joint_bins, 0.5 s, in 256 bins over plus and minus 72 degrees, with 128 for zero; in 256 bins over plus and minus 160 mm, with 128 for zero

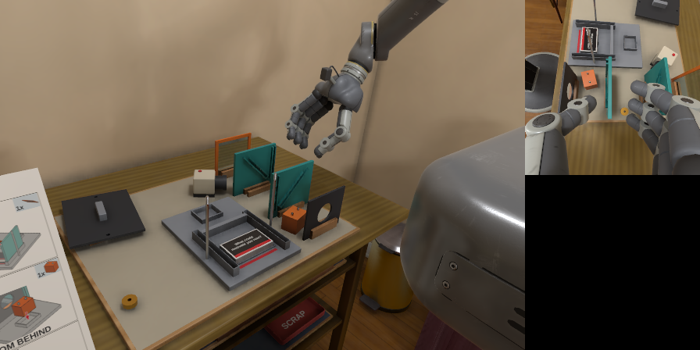R joints 51 69 27 67 -18 79 -63, 624 -241 185, 3 58 -82, 100 2 5, 49, tips 0 -37 176, 30 36 178, 0 35 178, -30 35 178. Torso joints 975. Base. Camera 59 363 504, 69 -57 -45, -61 -79 7

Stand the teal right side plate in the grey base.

127 133 127 126 128 125 128 61 128 134 128 128 124 128 128 123 128 128 123 128 128 128 128 128
